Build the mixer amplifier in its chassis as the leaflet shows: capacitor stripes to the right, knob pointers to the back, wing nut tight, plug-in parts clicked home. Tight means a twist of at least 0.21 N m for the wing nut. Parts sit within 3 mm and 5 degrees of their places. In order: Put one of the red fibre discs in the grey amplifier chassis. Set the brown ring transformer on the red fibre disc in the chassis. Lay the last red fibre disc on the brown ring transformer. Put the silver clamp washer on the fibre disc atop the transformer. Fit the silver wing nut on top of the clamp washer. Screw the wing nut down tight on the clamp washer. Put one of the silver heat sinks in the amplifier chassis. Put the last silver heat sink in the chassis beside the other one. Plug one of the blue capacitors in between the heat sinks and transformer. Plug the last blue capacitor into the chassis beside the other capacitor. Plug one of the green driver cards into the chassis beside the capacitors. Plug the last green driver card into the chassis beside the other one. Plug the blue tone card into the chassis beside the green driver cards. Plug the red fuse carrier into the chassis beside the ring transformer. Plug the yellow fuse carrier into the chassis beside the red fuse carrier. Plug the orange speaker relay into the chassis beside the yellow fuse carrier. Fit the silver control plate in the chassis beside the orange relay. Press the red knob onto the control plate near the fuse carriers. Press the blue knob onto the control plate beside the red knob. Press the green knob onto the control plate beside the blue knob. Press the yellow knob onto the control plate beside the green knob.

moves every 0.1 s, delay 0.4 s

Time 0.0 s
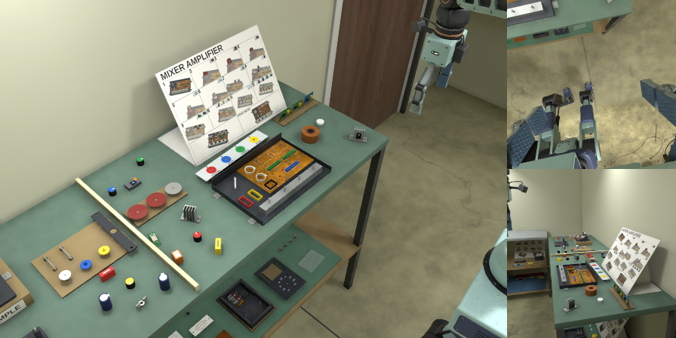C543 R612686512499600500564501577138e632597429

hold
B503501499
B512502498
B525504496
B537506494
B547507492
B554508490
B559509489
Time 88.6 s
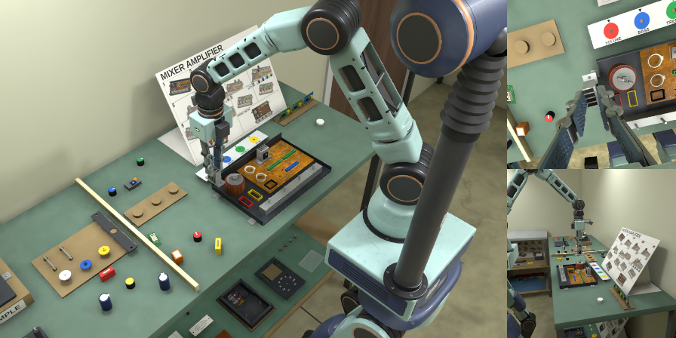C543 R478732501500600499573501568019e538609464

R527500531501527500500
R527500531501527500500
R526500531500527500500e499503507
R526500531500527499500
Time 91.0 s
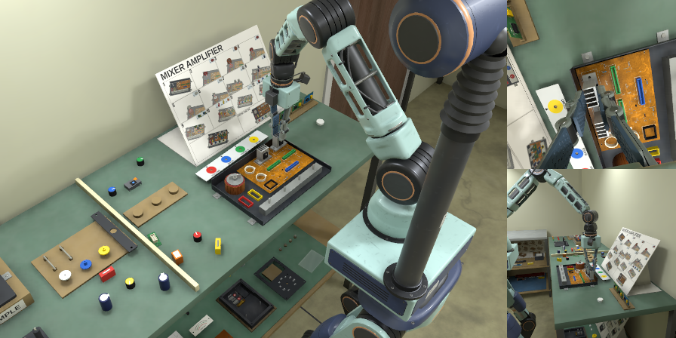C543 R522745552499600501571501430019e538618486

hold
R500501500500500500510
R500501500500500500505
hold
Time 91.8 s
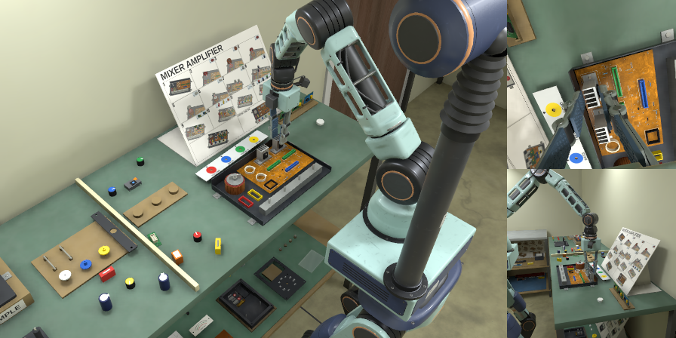C543 R522748552499600500571501430024e538620488

R497467494500499500515
R488469479500491500500
R480484464500482499500
R474494456500477499500
R473498452499475499500
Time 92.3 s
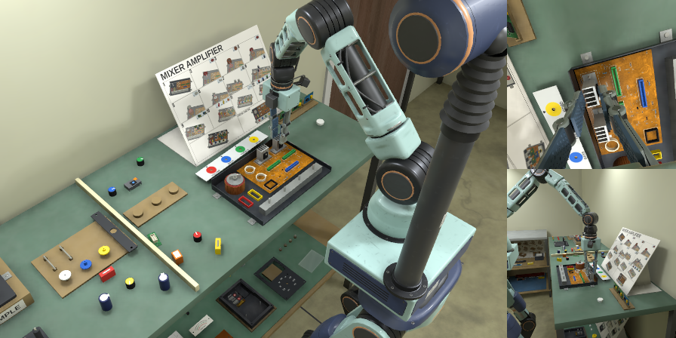C543 R522745552499600500571501430024e538619486

R473500452499474500500
R474500454499475500500
R473500452499475500500
R473501453499475500500
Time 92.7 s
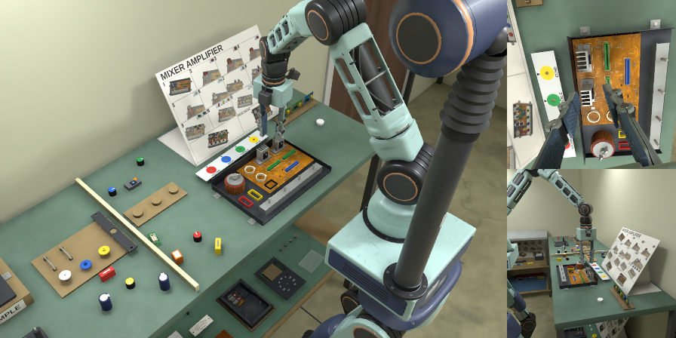C543 R512736536499600501588501453039e542610472

R472500452500475500500
R474500453500476500500
R474500453499475500500
R473500453499475500500
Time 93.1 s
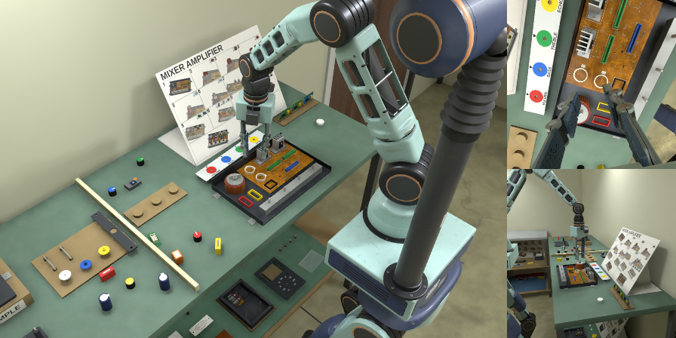C543 R502736518500600500599500485039e543607466

R472500453500475500500
R473500453500475500500
R473500453499475500500
R473500453499475500500
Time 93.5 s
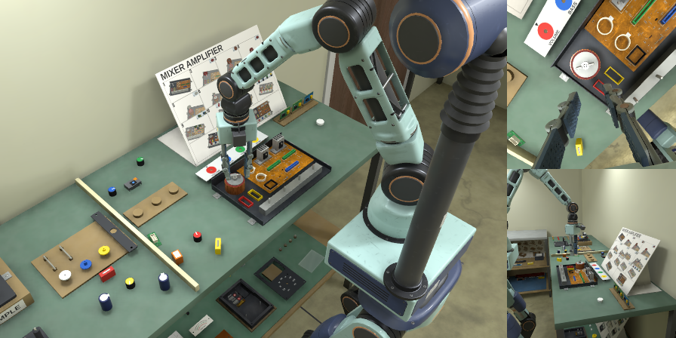C543 R489736494500600500596500528039e541605457

R473500453500475500500
R473500452500475500500
R473500452499475500500e486508485
R474501454499476500500
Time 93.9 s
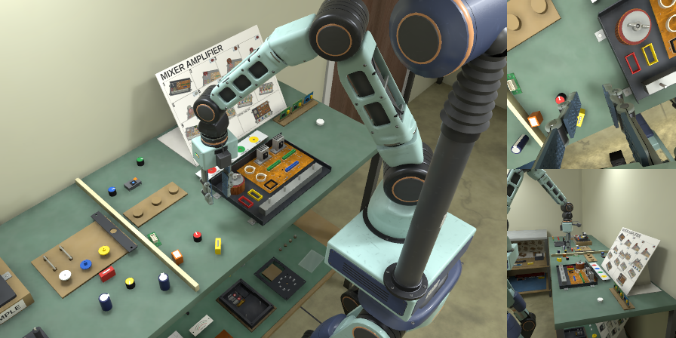C543 R478736476500600500581500558039e539606453

R474500453500476500500
R473500453500475501500
R473504454499475501500
R476509458499477500500
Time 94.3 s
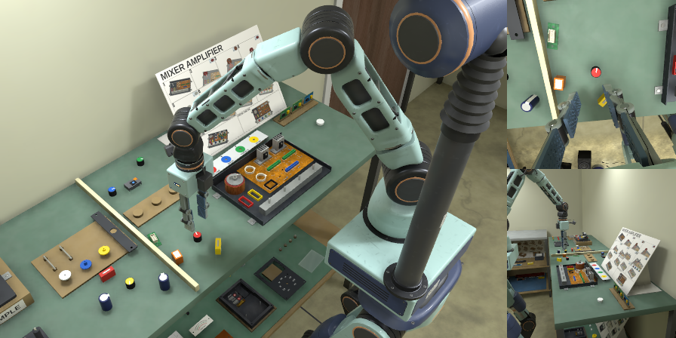C543 R465736452501600500549500587039e531611445

R483519471500486500500
R491526485500495501500
R497519494
hold
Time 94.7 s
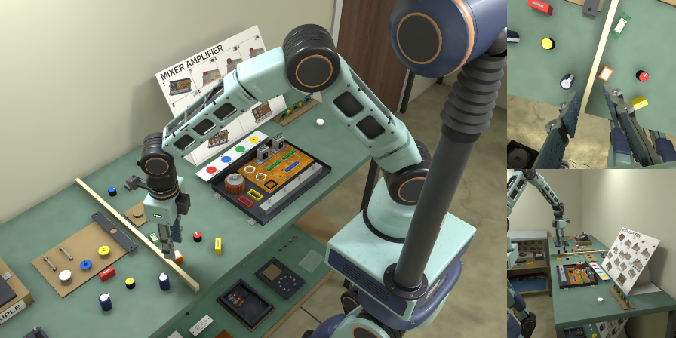C543 R454736434501600500517500599039e525616441

hold
hold
R500508501
R500517501
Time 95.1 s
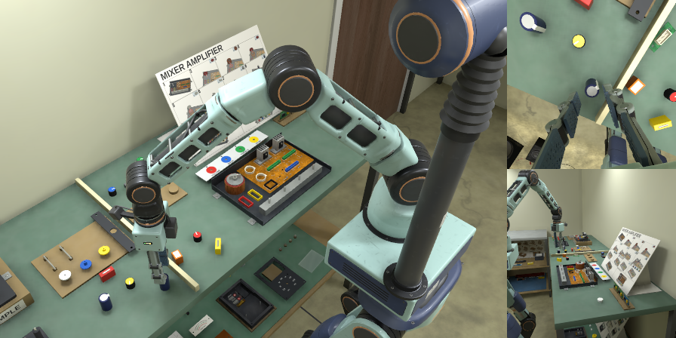C543 R449745426501600500504500600039e518622438

R500520501
R500518501
R501511500
hold
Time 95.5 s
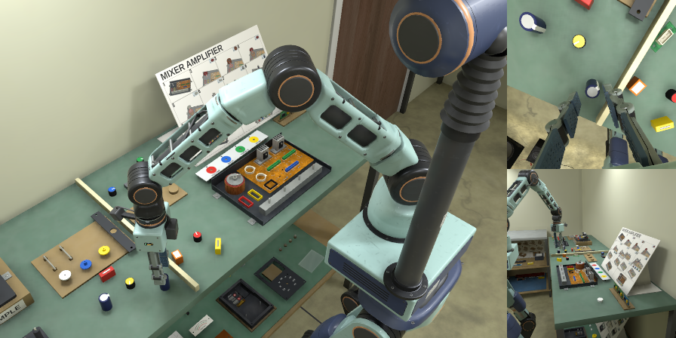C543 R450748426500600500504500600039e517624438

hold
R500499500500500500461
hold
hold
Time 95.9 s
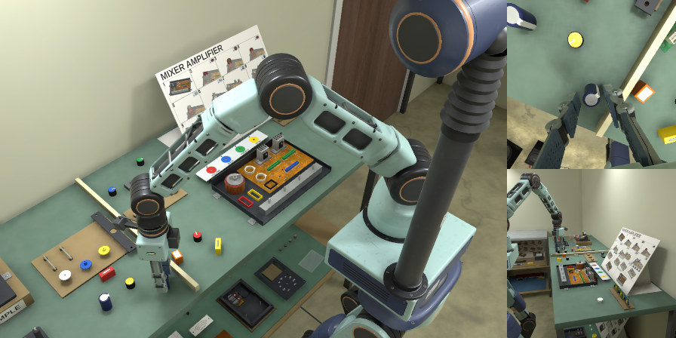C543 R450754426500600500504500600039e515626438

hold
hold
hold
hold
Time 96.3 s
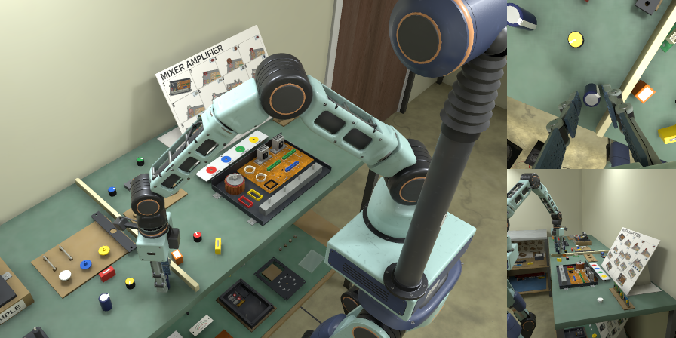C543 R450754426500600500504500600027e515626438

hold
R500482500
R500464502
R505457509500502500500
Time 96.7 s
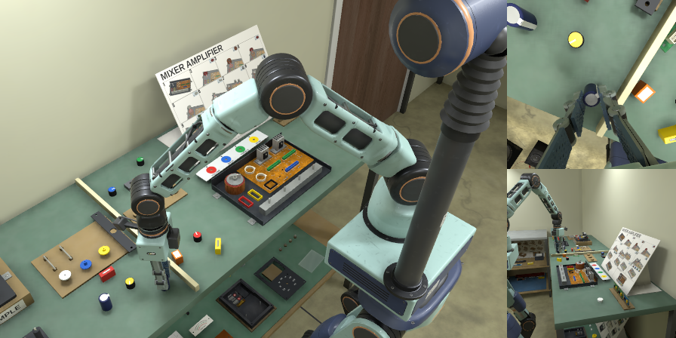C543 R450754426500600500504500600023e515626438

R509461518500504500500
R516476531500509499500
R521493542500513499500
R523500548499515499500
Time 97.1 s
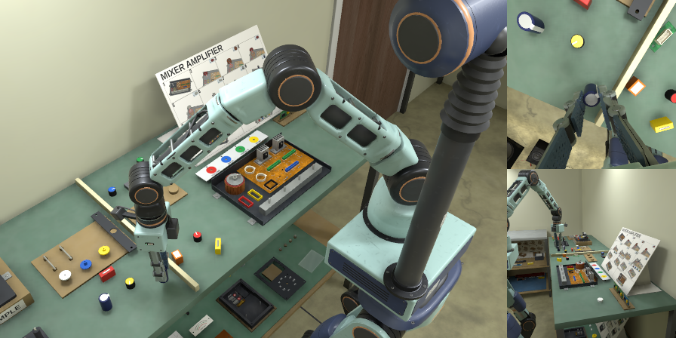C543 R450744427500600500505500600023e518622438

R524500548500515499500
R524500548500515500500
R524500548500515500500
R524500549500516499500
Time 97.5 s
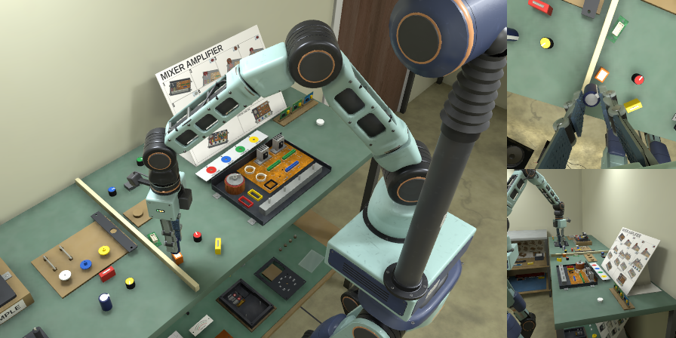C543 R457735442500600500520500598023e528613444

R524500548501515499500
R523500547501515500500
R524500548501516500500
R524500549500515499500
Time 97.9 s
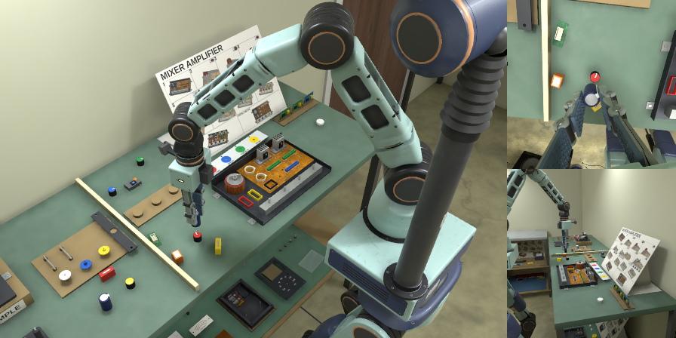C543 R470735466500600499545501589023e535608453

R524500548500515499500
R524500549501515500500
R524500548501515500500
R524500548500515500500
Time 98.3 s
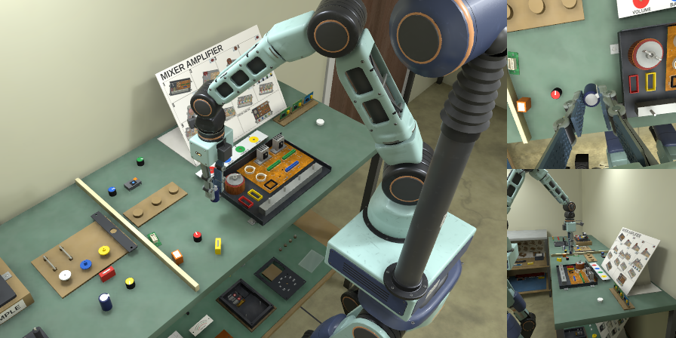C543 R479735484500600500563500578023e539607457

R523501547500515500500
R523506546501514500500
R521512542501513500500
R513522527500508500500
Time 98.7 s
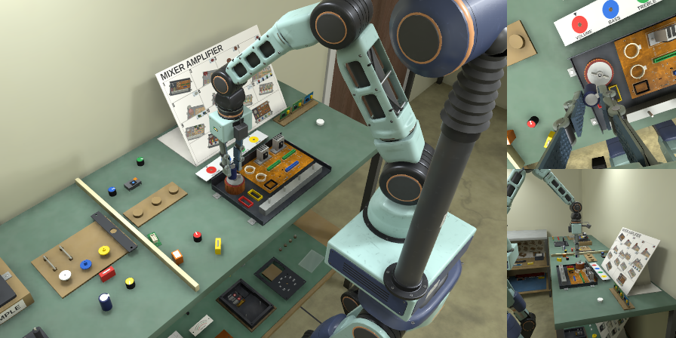C543 R490735506500600500579500561023e542607465

R505528512
R501519503
hold
R500499499501500500500
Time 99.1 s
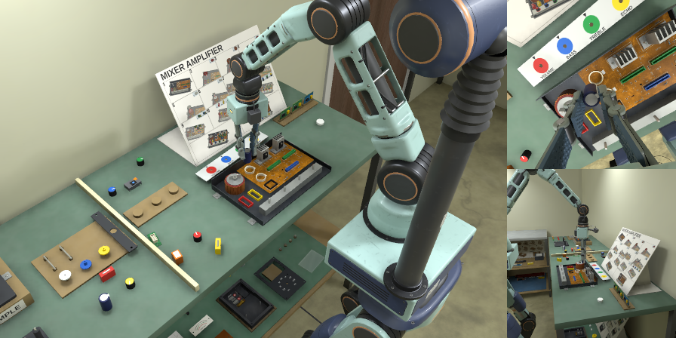C543 R499739525500600499590501544023e542610474

hold
hold
R500504500e495503500
R500509500e493505501
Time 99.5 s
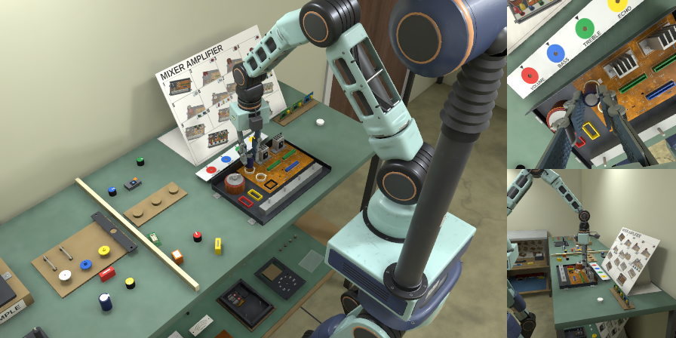C543 R500746526500600500590500543023e539614478

R500510500
R501508500
R500508499
R499509500
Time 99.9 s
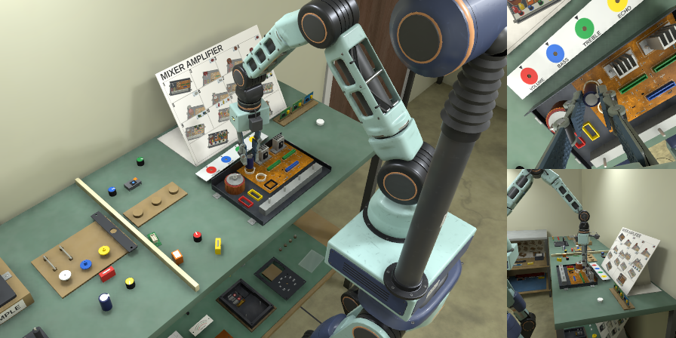C543 R500747526500600500590500543023e538614478

R500509500
R499511500
hold
hold
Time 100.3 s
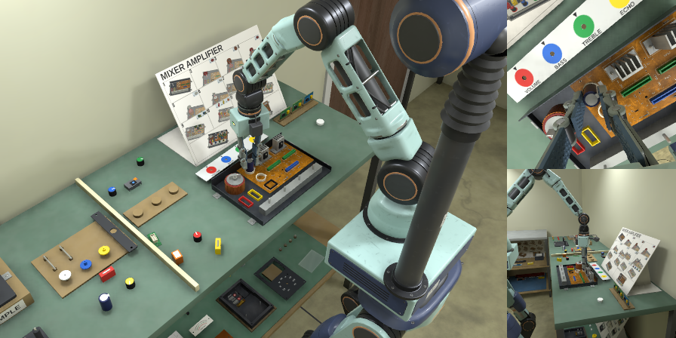C543 R500751526500600500590500543023e536616479

R499505500
R499500500
R499499500
hold
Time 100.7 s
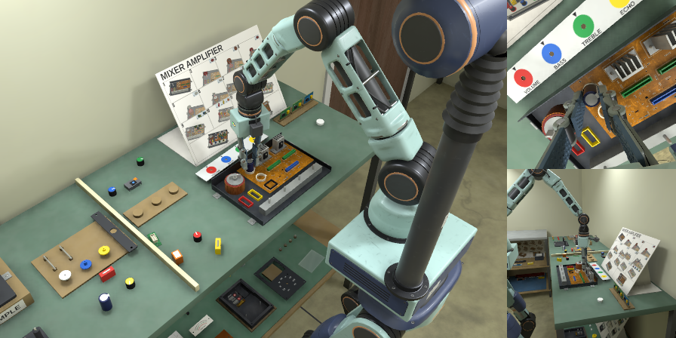C543 R500751526500600500590500543023e536616479

hold
R499499500500500499510
R499499500500500499506
hold
hold
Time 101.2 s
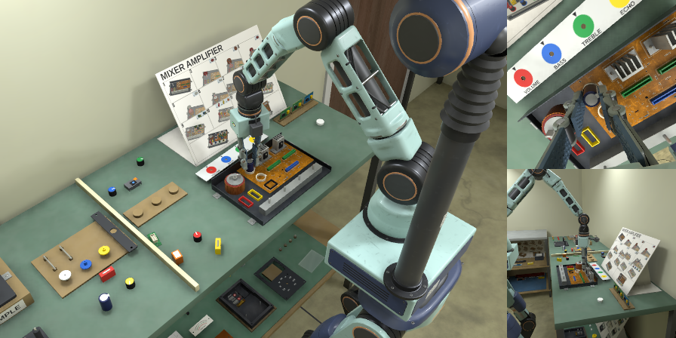C543 R500751526500600500590500543023e536616479

hold
hold
R500483499
R497467496500500500509
R487470483500498501500
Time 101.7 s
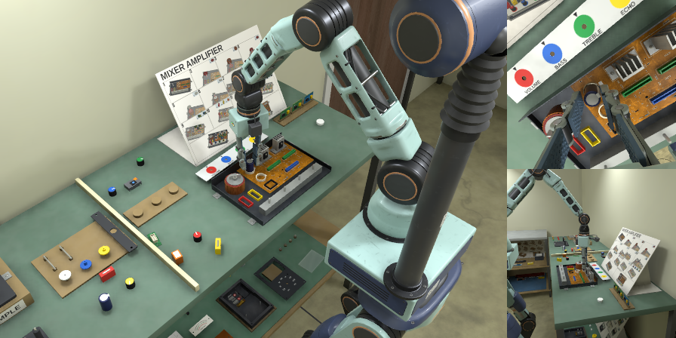C543 R500750526501600500590499543029e536616479

R477483468499497500500
R471493459500497499500
R470498458500497500500
R469500457500497500500
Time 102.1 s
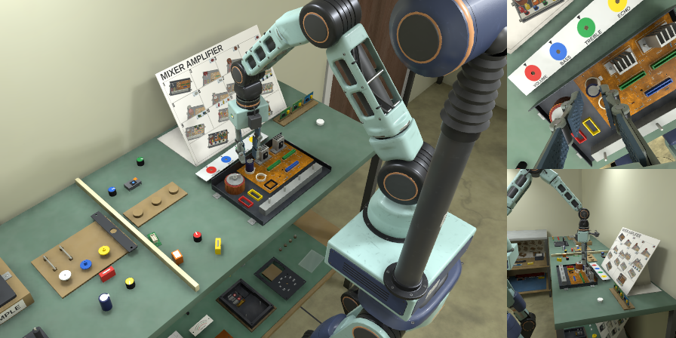C543 R499741525500600501590499543034e539612476

R469501458500496500500
R469501456499496500500
R470500458499497501500
R469500457500497501500
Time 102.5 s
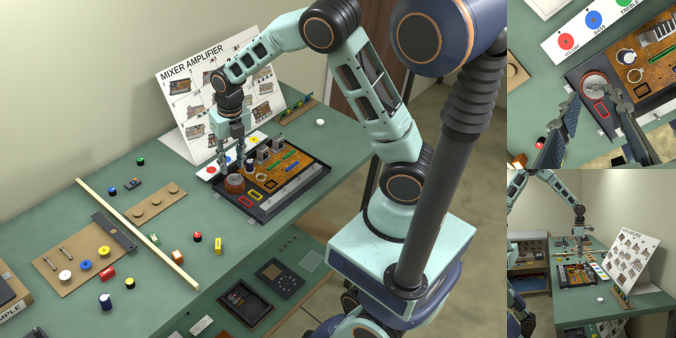C543 R485738505501600500588499548038e536610465

R470500459500496500500
R470500457499496500500
R470500457499497501500
R470500457500497501500
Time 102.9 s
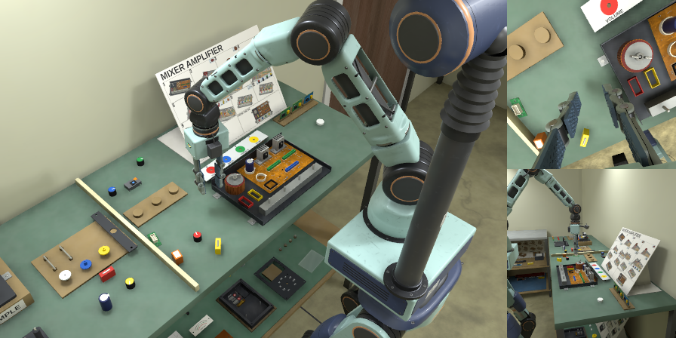C543 R472739488500600500585500552038e532611459

R470500458500497500500
R469500458500496500500
R470501459500496501500
R470500457499497501500
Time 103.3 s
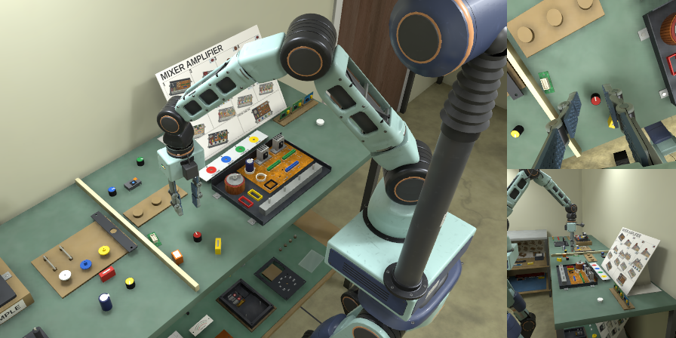C543 R459739469500600500582500557038e527615451

R470500458499497501500
R469500458500496501500
R469500457500496501500
R469500457500497500500
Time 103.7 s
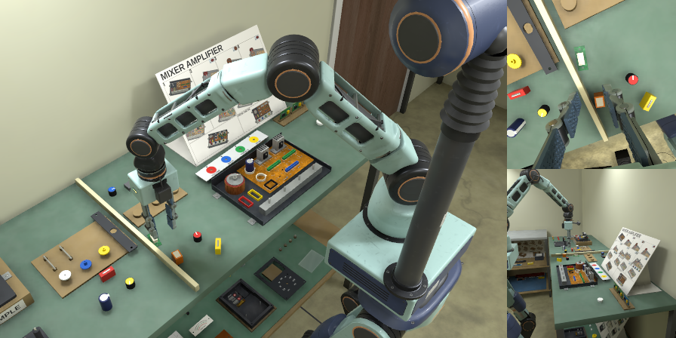C543 R445739451501600500579499561038e520621443

R470501458500497500500
R470502458500496501500
R471504460499497501500
R479514471499498501500
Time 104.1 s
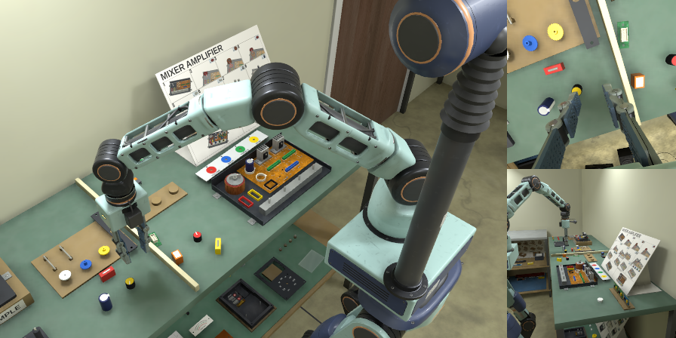C543 R432738432501600500576499566038e512630436

R488522485
R495516494
hold
R500500500
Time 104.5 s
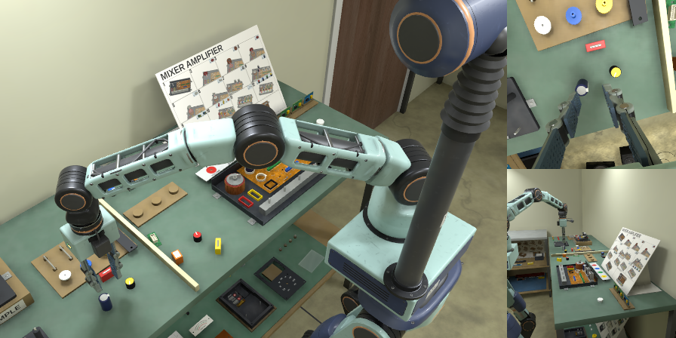C543 R419740414501600500572499569038e504647428

hold
R499502500
R499508501
R500515501500501500500
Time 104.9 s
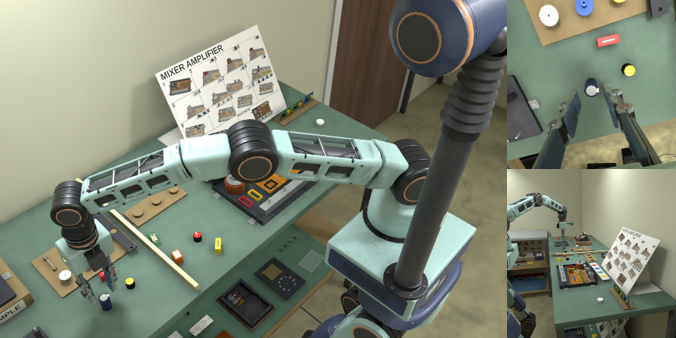C543 R417745411501600500572500569038e501654426

R500519501500502500500
R500517500
R500511500
R500504500
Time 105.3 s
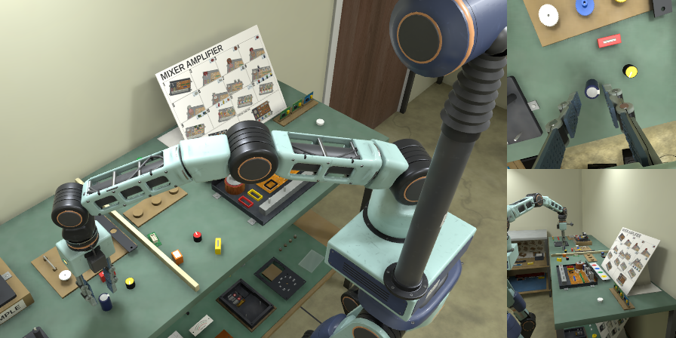C543 R417748412500600500572500569038e501655426

hold
R500500500500500500461
hold
hold
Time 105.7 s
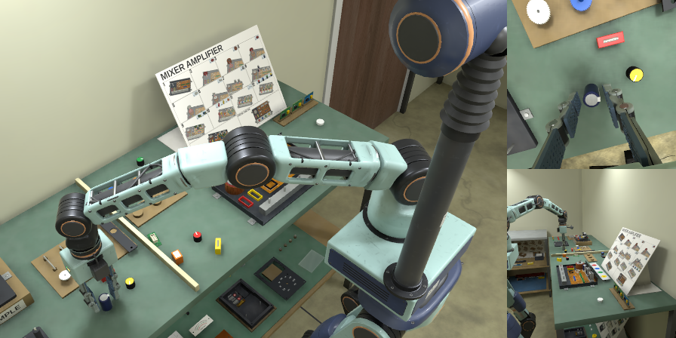C543 R417754412500600500573500568038e500658426

hold
hold
hold
hold
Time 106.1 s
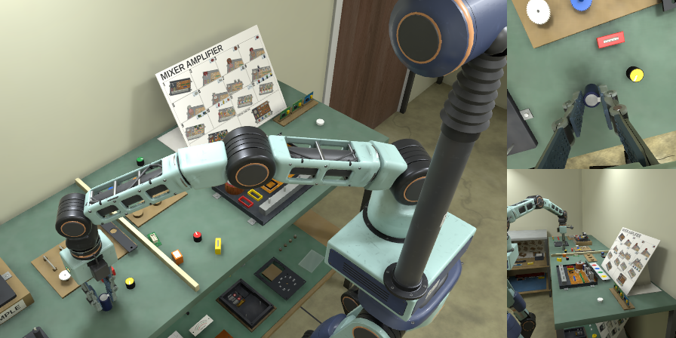C543 R417754412500600500573500568024e500658426

hold
R500482500
R501465502
R511463512
R520473524500499500500
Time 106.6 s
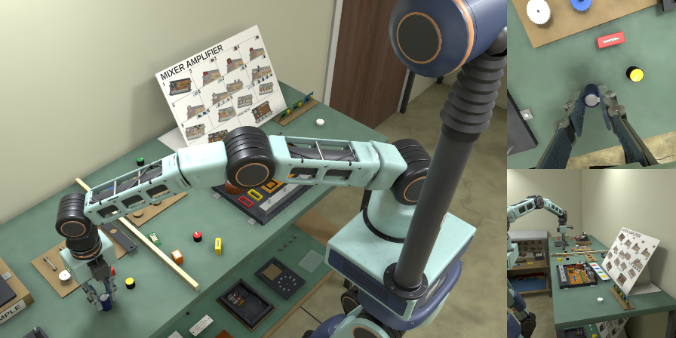C543 R417754412500600500573500568023e500658426

R528484534500498500500
R533495539500498499500
R534500540501498499500e520467514
R534500539501497499500e519472513
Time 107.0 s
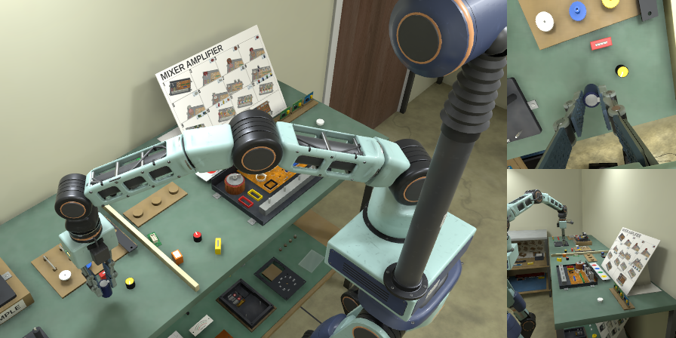C543 R420742415500600500573501568023e503649427

R535500540500497499500
R534500541500498499500
R534500541500498499500
R534500540500497499500
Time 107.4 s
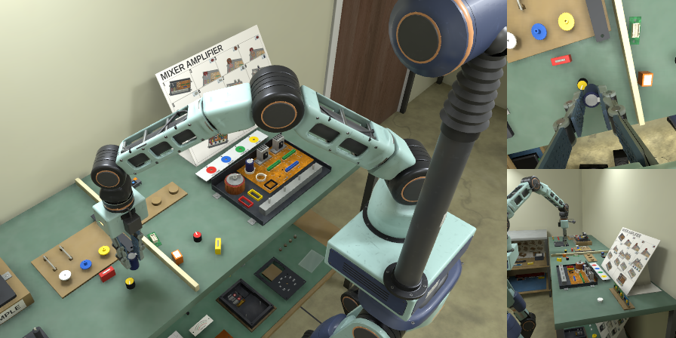C543 R434739432499600500571501571023e512631434

R534499540501497499500
R534499541501498499500
R534500541500498499500
R534500540500498499500
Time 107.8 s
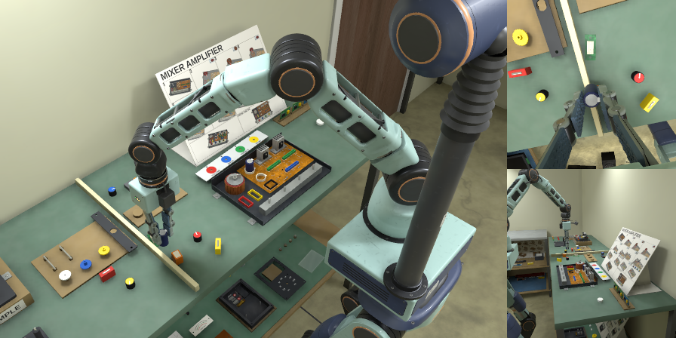C543 R450739450499600499568501573023e521620442

R534500540500498499500
R534500539501497499500
R534500540501497499500
R534500541500498500500
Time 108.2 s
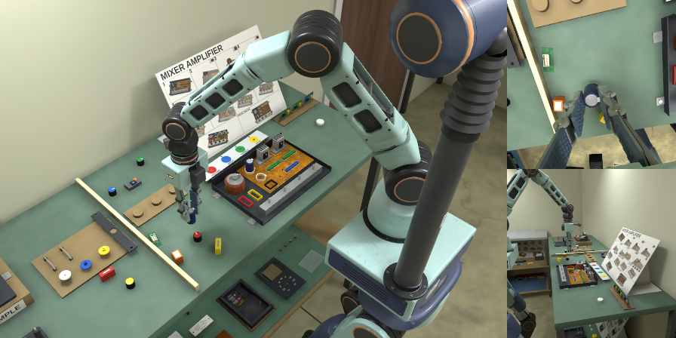C543 R465739468500600499565501576023e529613451

R534500540500498500500
R535500541500497499500
R535500541
R533500540500498499500
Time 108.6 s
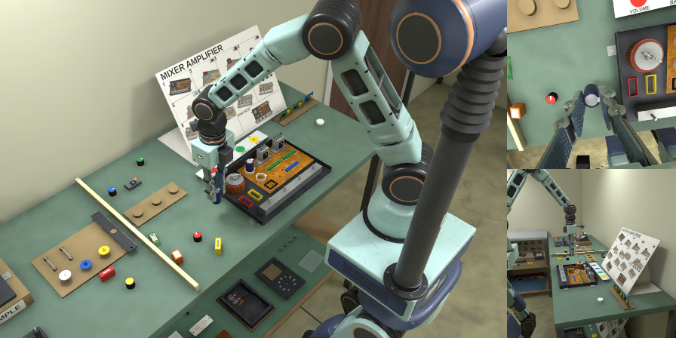C543 R480739486500600500562500579023e537608458

R534501540501497500500
R532504537501498500500
R523514527
R513522516500499499500
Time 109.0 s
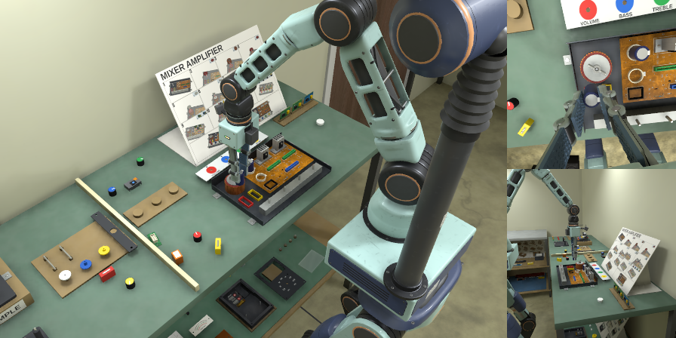C543 R495739504500600499559501581023e544606466

R505516506
R501505501
hold
hold
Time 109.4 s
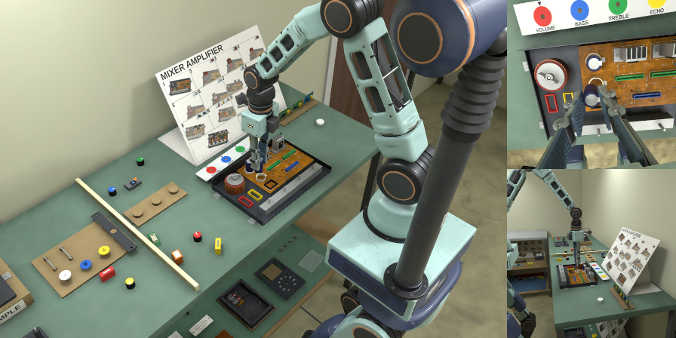C543 R507743517500600499557501582023e548607474

R500504500501500500500
R501508500501499500500
R501509500
R500508500
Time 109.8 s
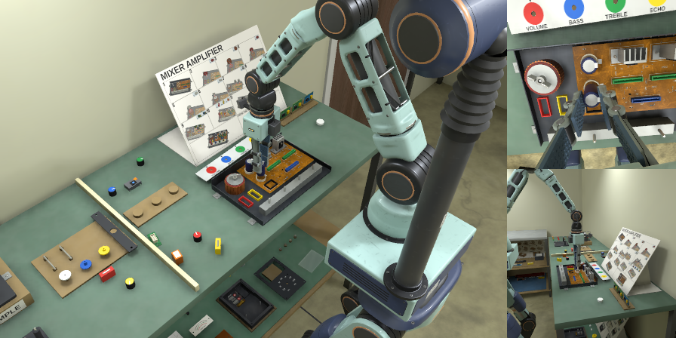C543 R508746518500600500557500582023e546609476

R500509500
R500509500
R500508500
R499510500
